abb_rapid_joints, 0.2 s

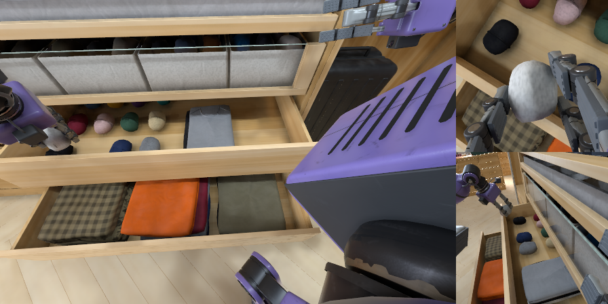R joints -23 42 87 117 -29 67 -40, 355 -480 618, 81 56 -20, 48 -81 -34, 128. L joints 101 42 -38 96 -139 97 52, 779 21 401, 50 -3 -87, -6 -100 0, 50. Torso joints 137. Camera 242 -55 742, 38 -44 -81, -75 -66 0
T_ROB_R: MoveAbsJ [-22.9,42.1,86.6,116.5,-29.3,67.1,-39.8], vmax, fine, tool0;
T_ROB_R: g_MoveTo 127.9;
T_ROB_L: MoveAbsJ [101.4,42.0,-38.5,95.6,-138.9,97.3,52.5], vmax, fine, tool0;
T_ROB_L: g_MoveTo 49.6;
Set_torso [136.5];

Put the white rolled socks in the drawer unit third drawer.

T_ROB_R: MoveAbsJ [-22.8,42.1,86.6,116.5,-29.3,67.1,-39.8], vmax, fine, tool0;
T_ROB_L: MoveAbsJ [106.2,36.3,-40.7,81.7,-141.3,94.1,52.1], vmax, fine, tool0;
T_ROB_L: g_MoveTo 41.0;
